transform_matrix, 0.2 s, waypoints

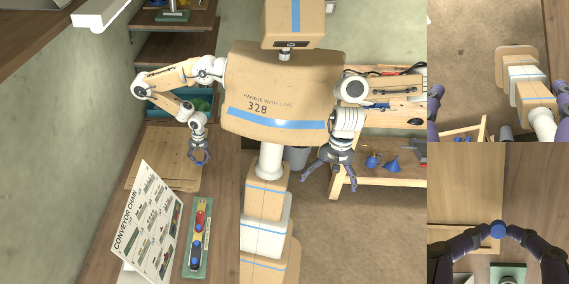R 17 -329 100, 1 0 -100, -21 98 0, 17, tips 0 -17 146, 0 17 146. L 356 200 444, 0 0 -100, 0 -100 0, 126, tips 0 75 146, 0 -74 147. Base. Camera 1121 74 1160, -75 -23 -63, -28 96 0
right matrix: -0.977 -0.212 0.006 0.017 -0.212 0.977 0.002 -0.329 -0.006 0.000 -1.000 0.100; gripper: 0.017; thumb: 0.000 -0.017 0.146; index: 0.000 0.017 0.146
left matrix: 1.000 0.000 -0.001 0.356 0.000 -1.000 0.002 0.200 -0.001 -0.002 -1.000 0.444; gripper: 0.126; thumb: 0.000 0.075 0.146; index: 0.000 -0.074 0.147
base: 0.000 0.000 0.000

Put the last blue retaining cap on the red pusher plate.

right matrix: -0.978 -0.211 -0.001 0.044 -0.211 0.978 0.006 -0.319 0.000 0.006 -1.000 0.100; gripper: 0.002; thumb: 0.000 -0.013 0.144; index: 0.000 0.009 0.144
left matrix: 1.000 0.000 -0.003 0.357 0.000 -1.000 0.001 0.200 -0.003 -0.001 -1.000 0.444
